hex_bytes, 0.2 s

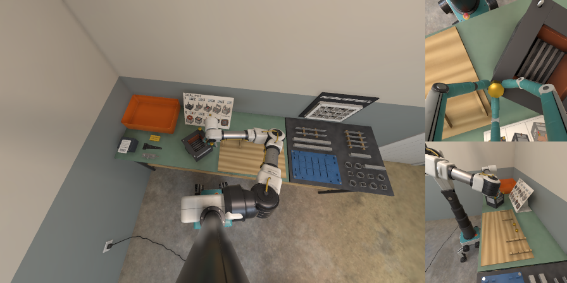R -11 1022 411, -1 100 0, -55 0 84, 25, tips 0 -19 198, 16 9 199, -17 9 199. Base. Camera 1975, 0 92 39, 100 0 0

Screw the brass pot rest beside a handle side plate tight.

80080080080A7EBDA3F18800800800800800800800800800800800800
